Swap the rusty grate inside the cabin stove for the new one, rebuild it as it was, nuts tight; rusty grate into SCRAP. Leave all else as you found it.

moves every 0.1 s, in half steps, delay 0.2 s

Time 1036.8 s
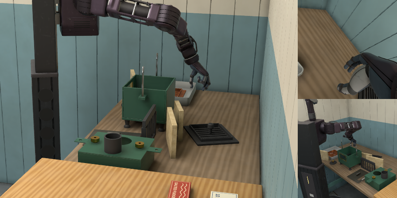C518 R557646739483599497598517494039t513514604i520565605m505565606r492534555l482533550e516564688

hold
hold
hold
R497498501
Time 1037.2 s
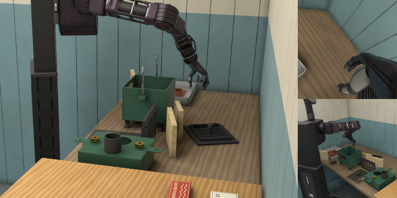C518 R556645740484599497598516494039t513514604i520565605m505565606r492534555l482533550e516564688

hold
hold
hold
R501494485500498500500
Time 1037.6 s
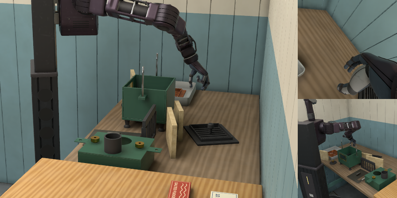C518 R556645740483599497598516494039t513514604i520565605m505565606r492534555l482533550e516564688

R501490466500494500500
R504492440501488498500
R505498419501484498500
R508502405501482498500e471490424
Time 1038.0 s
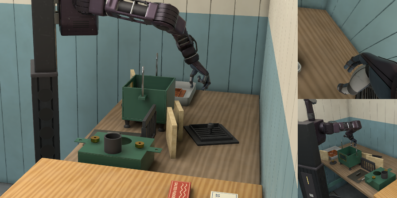C518 R556644737483599497599516496039t513514604i520565605m505565606r492534555l482533550e516563685

R507504401501480498500e471486431
R507504401501480498500
R507506401501480498500
R509508401501478498500
